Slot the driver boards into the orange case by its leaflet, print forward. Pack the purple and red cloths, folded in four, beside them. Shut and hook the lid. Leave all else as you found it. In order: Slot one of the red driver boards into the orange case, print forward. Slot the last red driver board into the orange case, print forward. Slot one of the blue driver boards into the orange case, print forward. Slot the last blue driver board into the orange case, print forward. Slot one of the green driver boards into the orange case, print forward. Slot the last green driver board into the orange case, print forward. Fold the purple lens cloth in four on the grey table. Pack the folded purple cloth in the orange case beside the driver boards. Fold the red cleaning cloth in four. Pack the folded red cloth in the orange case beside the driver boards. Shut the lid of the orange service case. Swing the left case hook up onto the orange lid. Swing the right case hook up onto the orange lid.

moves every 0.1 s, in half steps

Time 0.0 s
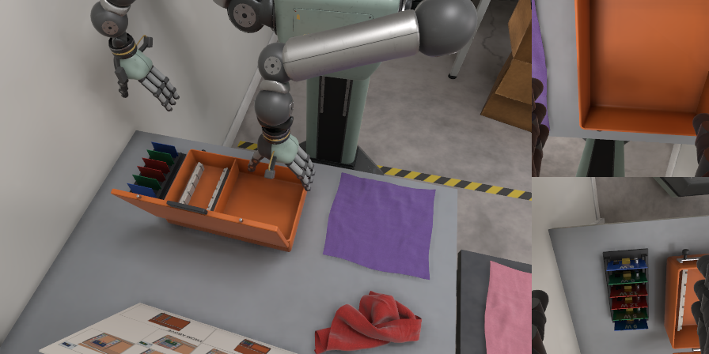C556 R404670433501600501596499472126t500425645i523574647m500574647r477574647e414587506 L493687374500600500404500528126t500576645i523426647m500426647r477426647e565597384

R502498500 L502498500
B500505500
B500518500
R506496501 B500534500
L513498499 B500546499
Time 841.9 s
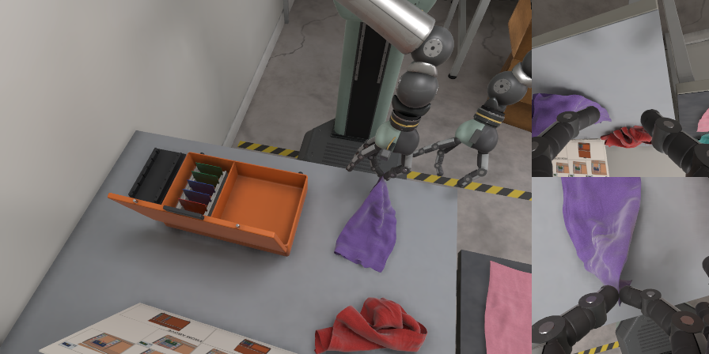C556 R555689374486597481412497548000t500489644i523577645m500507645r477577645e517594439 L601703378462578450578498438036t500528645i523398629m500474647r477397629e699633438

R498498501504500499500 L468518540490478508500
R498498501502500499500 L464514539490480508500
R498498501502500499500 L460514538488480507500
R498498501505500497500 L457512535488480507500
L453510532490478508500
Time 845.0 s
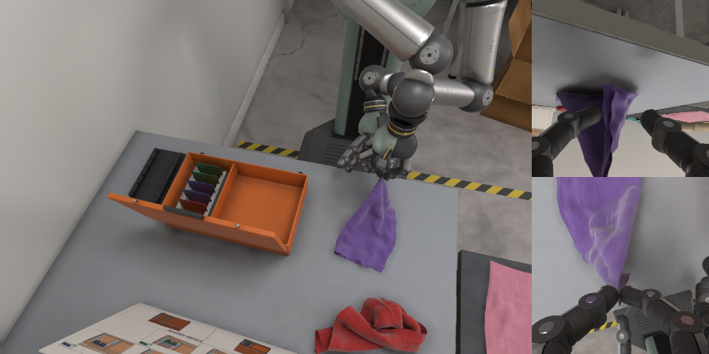C556 R555688373492599492412496548000t500489644i523577645m500507645r477577645e520596438 L559709391503561421600500504034t500527645i523398629m500475647r477397629e634700445

L492502480500490500500t500499500i500499500m500502500r500500501
L491504477500490500500i500499499m500498501
L493506478500490500500
L493506478498490500500r500499499
L495508478498492500500
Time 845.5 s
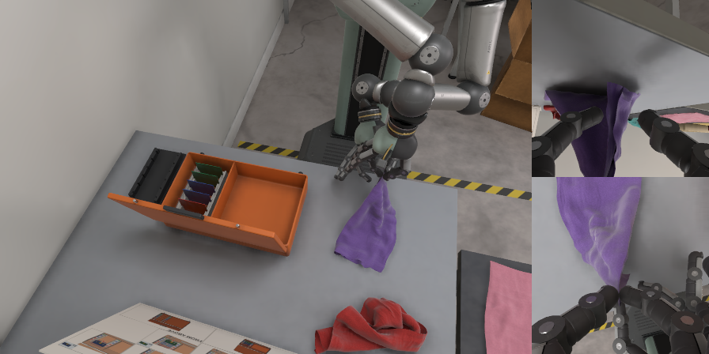C556 R555688373492599493412496548000t500489644i523577645m500507645r477577645e520596438 L557711385510561422599500513031t500525645i523398629m500477647r477399630e630698441

L497510479r500498498
L498512481
L502514482
L504516482
L503512486
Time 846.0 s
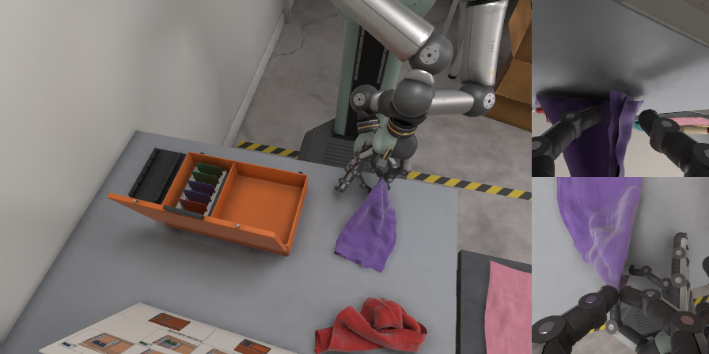C556 R555688373492599492412496548000t500489644i523577645m500507645r477577645e520596438 L558715379512561422599500515032t500526645i523398629m500476647r477399631e630695436

L502506492
hold
L500500502
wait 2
Lt500499500m500502500r500498498
Lm500501500
Lt500494499i500502502m500509498r500499499
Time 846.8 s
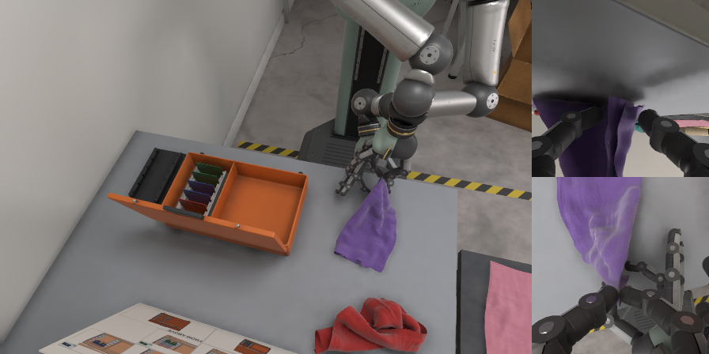C556 R555688373492599492412496548000t500489644i523577645m500507645r477577645e520596438 L558716377511561422599500515030t500525645i523398629m500477647r477399631e631694435

Lt500499500i500499500m500501500r500498498
Lt500499500m500502500
Lt500492498i500503502m500511497r500500499
Lt500500501i500501500m500500501r500498498
Lt500497501m500502501r500497497
